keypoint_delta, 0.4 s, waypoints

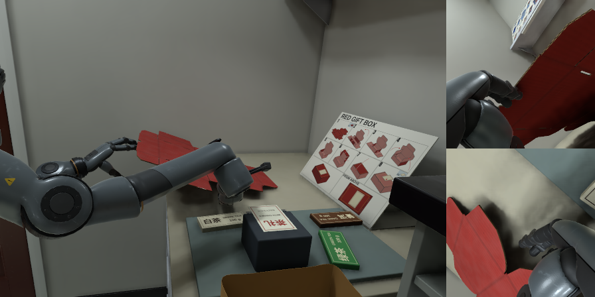R 36 325 818, -17 -11 98, 13 98 13, 96, tips 17 -13 122, 29 106 123, 6 107 125, -18 107 121. L -293 318 894, 67 45 60, -33 89 -30, 96, tips 17 13 122, 29 -106 124, 6 -107 125, -18 -107 121. Base. Camera 1275, 1 27 96, 100 -5 0

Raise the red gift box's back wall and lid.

R484509557505501501506501500t500500500i500500500m500499500r500500500 L500500500501500500500500500t500500500i500500500m500500500 B500500500
